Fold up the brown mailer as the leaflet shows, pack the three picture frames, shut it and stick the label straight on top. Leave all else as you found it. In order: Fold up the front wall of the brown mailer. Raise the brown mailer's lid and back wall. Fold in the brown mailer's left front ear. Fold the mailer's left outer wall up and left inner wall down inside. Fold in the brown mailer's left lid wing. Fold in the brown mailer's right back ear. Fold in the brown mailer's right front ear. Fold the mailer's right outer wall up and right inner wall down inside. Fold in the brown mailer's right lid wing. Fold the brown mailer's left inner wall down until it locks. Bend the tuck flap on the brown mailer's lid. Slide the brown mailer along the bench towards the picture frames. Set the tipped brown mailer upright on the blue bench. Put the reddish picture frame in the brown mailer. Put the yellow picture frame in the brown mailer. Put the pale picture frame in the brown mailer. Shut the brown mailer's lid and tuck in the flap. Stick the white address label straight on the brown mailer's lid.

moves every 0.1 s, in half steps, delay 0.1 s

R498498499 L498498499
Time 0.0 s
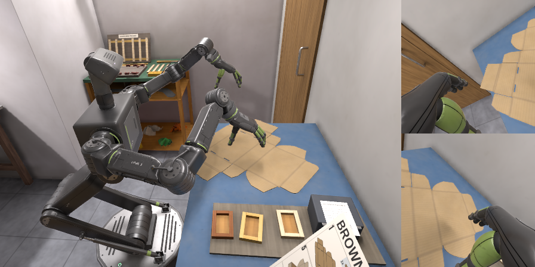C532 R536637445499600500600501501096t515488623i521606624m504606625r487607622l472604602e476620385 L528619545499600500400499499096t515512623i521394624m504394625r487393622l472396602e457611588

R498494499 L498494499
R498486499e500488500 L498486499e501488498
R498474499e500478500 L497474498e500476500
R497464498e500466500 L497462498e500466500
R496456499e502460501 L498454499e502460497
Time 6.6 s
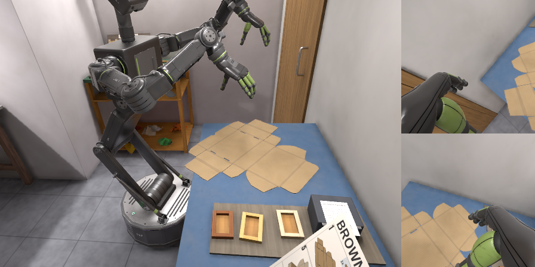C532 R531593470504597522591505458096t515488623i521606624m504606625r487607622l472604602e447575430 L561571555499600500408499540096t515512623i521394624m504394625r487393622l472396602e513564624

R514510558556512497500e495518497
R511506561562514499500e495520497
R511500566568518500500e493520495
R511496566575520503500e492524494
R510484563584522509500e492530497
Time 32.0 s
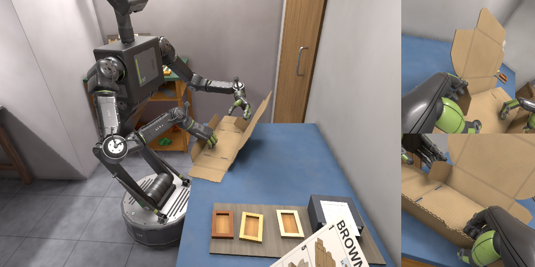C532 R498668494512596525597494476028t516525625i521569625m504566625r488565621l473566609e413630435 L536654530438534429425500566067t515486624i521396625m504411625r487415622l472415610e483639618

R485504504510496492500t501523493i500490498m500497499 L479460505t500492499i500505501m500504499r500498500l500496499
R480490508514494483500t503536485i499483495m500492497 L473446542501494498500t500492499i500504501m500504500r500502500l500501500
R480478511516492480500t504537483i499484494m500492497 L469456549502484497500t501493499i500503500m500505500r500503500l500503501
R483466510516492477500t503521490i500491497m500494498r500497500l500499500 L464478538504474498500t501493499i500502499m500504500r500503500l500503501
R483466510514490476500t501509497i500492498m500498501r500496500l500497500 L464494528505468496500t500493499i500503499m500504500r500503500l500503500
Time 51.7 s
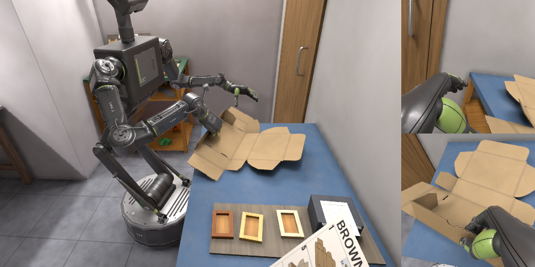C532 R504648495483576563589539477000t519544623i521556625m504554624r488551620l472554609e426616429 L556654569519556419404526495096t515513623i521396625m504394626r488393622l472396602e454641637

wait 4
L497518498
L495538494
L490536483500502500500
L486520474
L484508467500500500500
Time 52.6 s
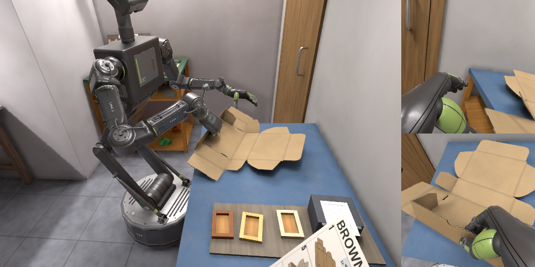C532 R504648495483576563589539477000t519544623i521556625m504554624r488551620l472554609e426616429 L554661566518556419404526496096t515513623i521396625m504394626r488393622l472396602e454643635

R496502499499500497500 L480500462501502503500
R484516506495500487500 L490498462500514507500
R473532511488500475500i499475486r500499500 L505498467501526513500e555482508
R471542514484500470500 L513496470501532516500
R472548512485500468500 L513496467500534517500
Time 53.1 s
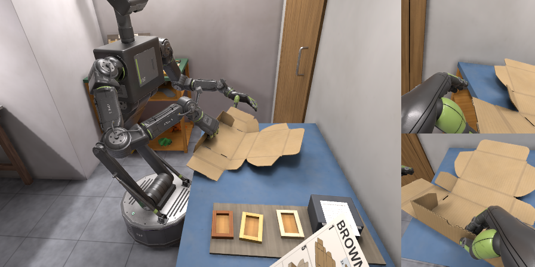C532 R501653496493581558593526475000t519543623i520555625m504554624r488552621l472554609e421618429 L553662558504557418402519509096t515513623i521396625m504394626r488393622l472396602e458643633

R475558512485500468500 L512494465499534516500
R477562509486498471500m500490494r501498499 L515490460497532515500t500499500
R487540505492492483500 L520490453498526521500
R491526499498484499500t502535478i500481491m501493496r500497499 L523490448504520527500
R498528496500482507500 L529492447510516531500
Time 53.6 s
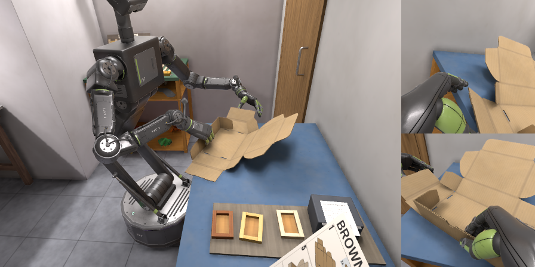C532 R497663499512586550597499477000t519543623i520555624m503553623r489550620l472554609e409625431 L556660547471553420407502536096t514512623i521396625m504394626r488393622l472396602e478638626

R501530496500482510500 L534494443515514532500
R499528497500488507500 L531496437515510532500t502499501
L526498430511508530500t503498501
L514500427507512522500
L502502426504516512500t504497501
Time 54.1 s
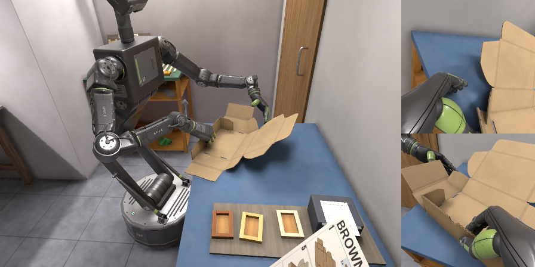C532 R498663498506585552599500488000t521545622i520557625m505553623r488548620l472554609e411622428 L563660531447549431415473545096t513513623i521396625m504394626r488393622l472396602e498629609

R494528501499500509500 L490504433499522502500t504497500
L484502443492530494500
L482500456488534492500t503497501
L480494465489532495500t504496501
L468488476491528499500t502497501i502498499
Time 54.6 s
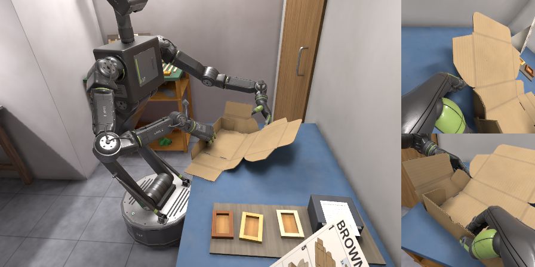C532 R498663498505585552599501488000t521545622i520557625m505553623r488548620l472554609e411621428 L559661518431546444430475567096t516511623i519396625m504394626r488393622l472396602e507621589

L457484488493522503500i502497499
R493526503499508512500e505508506 L447488507497512508500i502496499
R494526501502518518500e510512510 L439488521502504511500
R497526501503522521500 L436490529509498516500i501497499
R497526501504520519500 L440492527512494518500
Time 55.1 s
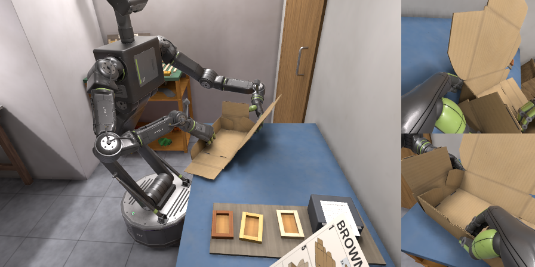C532 R498663498505585553598506480000t521544623i520556624m505554623r488549620l472554609e411622428 L547657518422540452440473576096t516508623i521391623m504394626r488393622l472396602e505624590

R494528501501514516500 L460496516511494512500i501503502
Li500503501
R493526500 Lt501501500m500506501
L490504500501502503500i499502501m500507501r499507502
Li499503501m500508501r499508502
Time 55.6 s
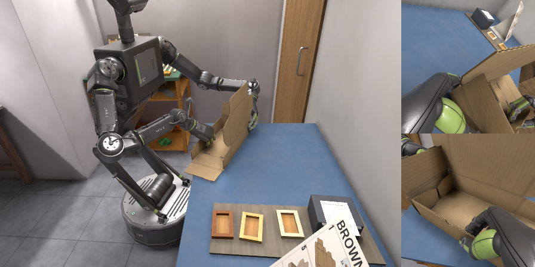C532 R498663498505584554596512474000t521544623i520556624m505554623r488551621l472554609e413623430 L541656521421538451439466572096t515508624i522392623m504389624r488388620l472396602e500630599

Lr499509502
Li499503501m501509502r499509503
Lt502500500r499509503
Lm500509502r499510503
L490500500t502497501i499505502m500513502r499513503l500502501
L496482492506496499500i499506502m500514502r500514503
L501464481508490496500t502495502i499509503m501517502r500518502l500503502
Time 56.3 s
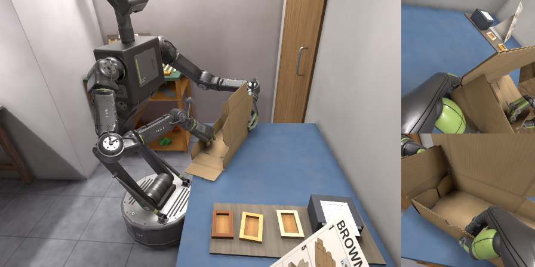C532 R498663498505584554596512474000t521544623i520555624m505554623r488551621l472554609e413623430 L541656520421538451439466572096t515509623i521394624m504391625r487391620l472396602e500630599

L500468478509480501500t501489503i500501500m501504501r500505501
L499484480509472508500t501488502m500497500r501501500
L500498483508466510500t501490501i501498500r501500500l500502501e482514526
L500502483506462509500r501500500l500502501
R492526502 L497504483504460508500t504494501
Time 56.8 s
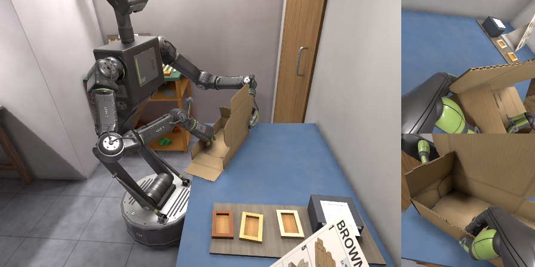C532 R499663498505584554596511473000t521544623i520555624m505554623r488551620l472554609e413623430 L542651515431540440428461557086t511500625i521399626m504398626r488399622l472400604e498631603

L496506485501460503500t504492501i500502501m500501500r499500500
L496510488499460497500t504491501i500502501
L498512492498460496500
L500512493499460494500t501490501i500503501m500502500r500501500
L499510494498460492500t500494500i500501500l500501500
